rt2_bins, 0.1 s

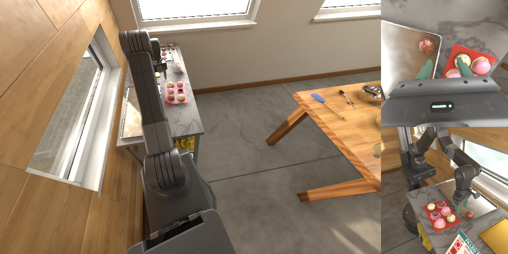R 757 -134 88, 0 0 -100, 11 -99 0, 62. Base. Camera -100 -27 692, 52 -21 -83, -37 -93 0

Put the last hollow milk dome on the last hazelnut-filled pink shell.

0 132 140 125 128 128 128 111 128 128 128
